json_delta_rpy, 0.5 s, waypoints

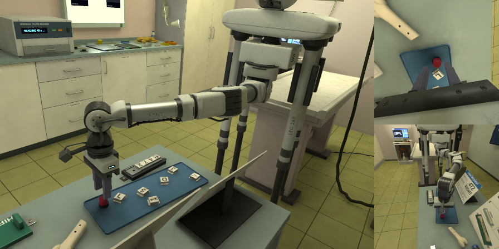R 893 -205 61, 0 -1 -100, -26 -97 1, 40. Camera 1306 279 552, -80 -44 -41, -52 85 8

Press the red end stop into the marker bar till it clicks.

{"arm": {"position": {"x": 0.9, "y": -1.0, "z": -14.3}, "rotation": {"roll": 0.2, "pitch": 0.0, "yaw": 1.1}}}
